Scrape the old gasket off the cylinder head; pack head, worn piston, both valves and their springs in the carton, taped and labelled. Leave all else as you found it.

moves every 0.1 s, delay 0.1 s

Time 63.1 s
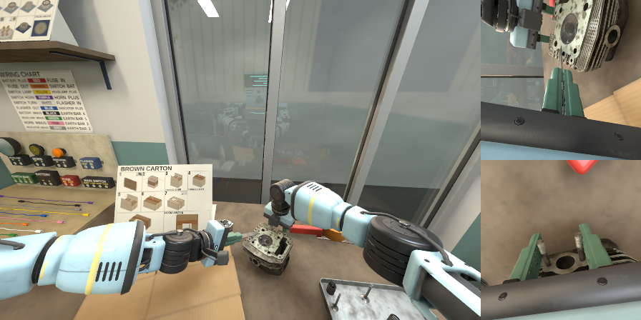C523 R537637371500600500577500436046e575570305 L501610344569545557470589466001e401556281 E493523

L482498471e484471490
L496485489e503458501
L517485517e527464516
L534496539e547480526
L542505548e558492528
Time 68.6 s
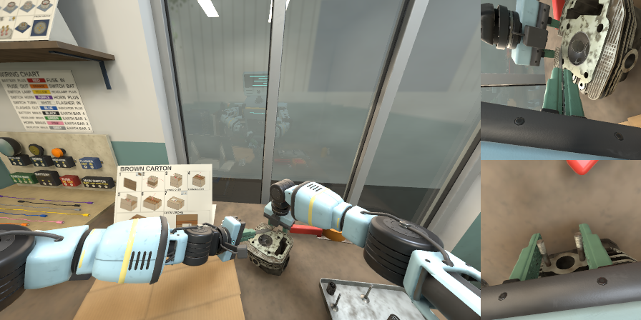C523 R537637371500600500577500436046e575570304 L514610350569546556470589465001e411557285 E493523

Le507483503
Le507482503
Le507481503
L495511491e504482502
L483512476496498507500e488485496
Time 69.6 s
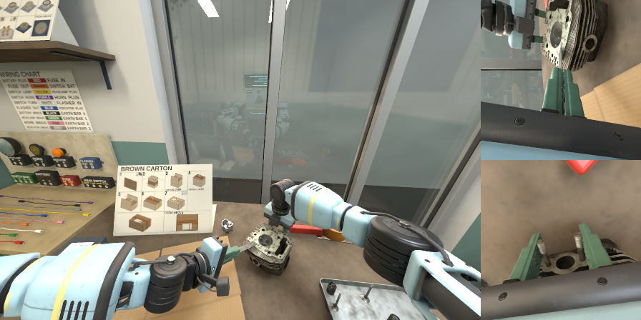C523 R537637371500600500577500436046e575570305 L499610332563545564470589467001e395560277 E493523

L516488517e526466516
L533496539e544481524
L540503549e553492525
L538505546e551499520
L521514526e529509510
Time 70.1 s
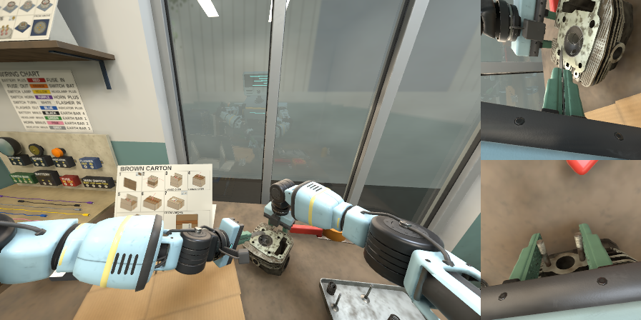C523 R537637370500600500577500436046e576570304 L512608347560551562466586462001e408550284 E493523

L503521504e506518502
L490519490499499500500e488516496
L484517482e485507495
L476515471e476498491
L468515459e467493487
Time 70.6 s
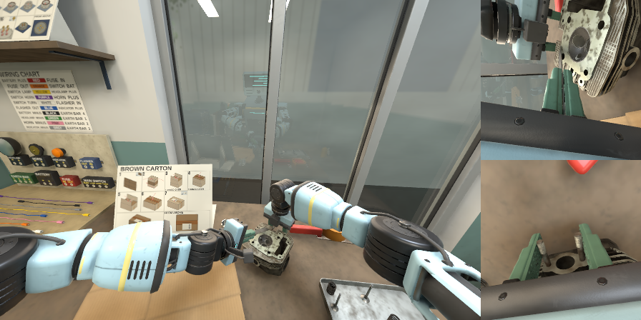C523 R537637371500600500577500436046e575570304 L512610348562545565470589467001e411559285 E493523

L464516454493500505500e465491484
L469513457e470486485
L480499471e484473492
L493487489e501461502
L515488517e524466515
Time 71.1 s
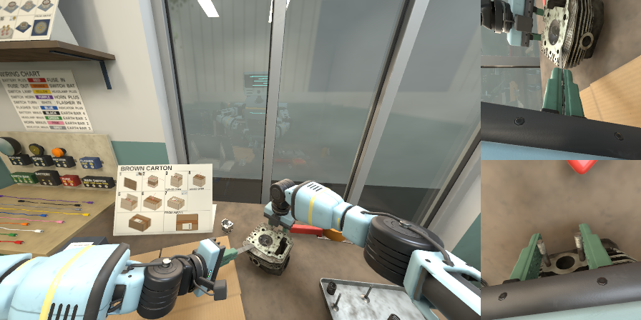C523 R537637371500600500577500436046e576570305 L498609331561547564469588465001e393559276 E493523

L533496539e544482524
L541503549e553492525
L538506545e551498520
L522513525e529510510
L503522503e504519501
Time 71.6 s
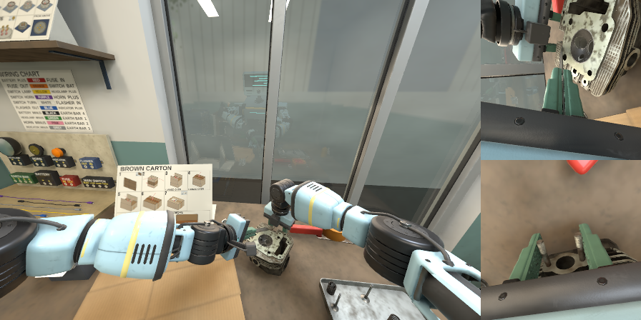C523 R537637370500600500577500436046e575570304 L515608351559552562465586462001e414551286 E493523

L490519490e488516496
L484517483e485506495
L476515471e475498491
L468516459e467493487
L464516454e465491484
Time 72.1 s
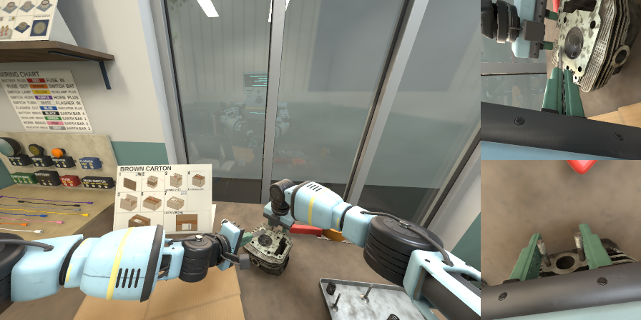C523 R537637371500600500577500436046e575570305 L509610344562545565470589467001e407560284 E493523

L468513457e470487484
L480500471e482474491
L493487490e500461502
L516488517e524467516
L533495539e544482524
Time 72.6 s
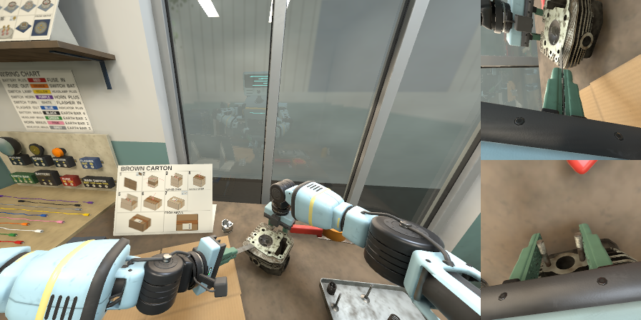C523 R537637371500600500577500436046e576570305 L499607332560549563467587463001e394555277 E493523

L540503548e553492525
L538505545e551497520
L522514526e529509510
L503521504e505519501
L490519490e489517496
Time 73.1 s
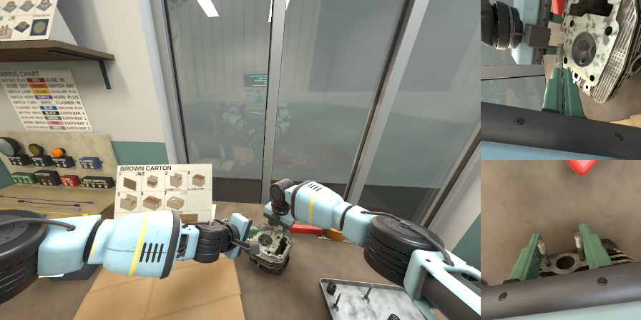C523 R537637371500600500577500436046e575570304 L516609351560551562466586463001e416552287 E493523

L484517482e483507494
L476515471e475499491
L468516459e467494487
L464516455e466490485
L469513458e470487485
